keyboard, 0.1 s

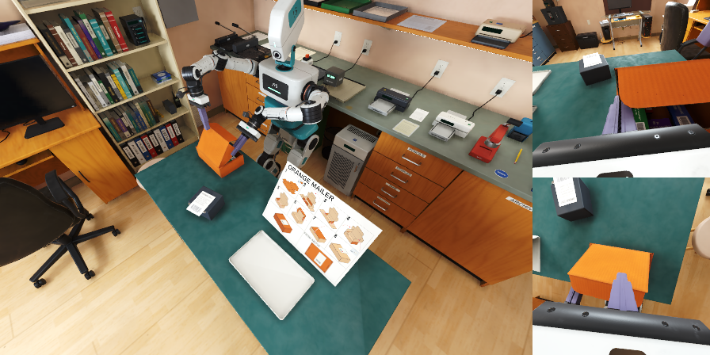R -319 704 933, 9 98 -19, -67 20 72, 0. L -193 807 846, -61 53 -58, -70 -3 71, 2. Base. Camera 920, -1 77 64, 100 2 0

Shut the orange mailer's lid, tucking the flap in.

R> d6 f5 s3 L> x2
